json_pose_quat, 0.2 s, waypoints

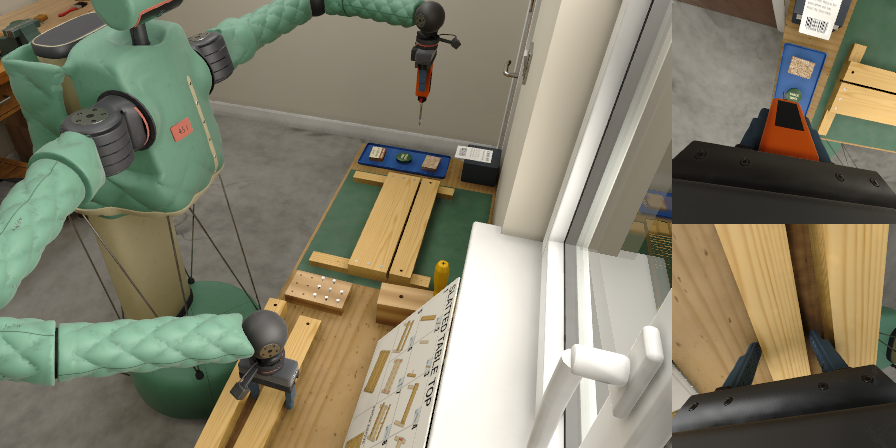R 578 -497 18, 0 0 -100, -100 0 0, 69. L 665 541 271, 2 0 -100, 0 -100 0, 42. Base. Camera 904 -1049 1009, -24 73 -64, 95 32 0
{"right": {"position": [0.578, -0.497, 0.018], "rotation": [0.001, -0.707, 0.708, 0.002], "gripper": 0.069}, "left": {"position": [0.665, 0.541, 0.271], "rotation": [0.000, -1.000, 0.002, -0.009], "gripper": 0.042}, "base": [0.000, 0.000, 0.000]}

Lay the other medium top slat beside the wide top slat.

{"right": {"gripper": 0.029}, "left": {"position": [0.665, 0.541, 0.273], "rotation": [0.001, -1.000, 0.000, -0.008], "gripper": 0.032}}
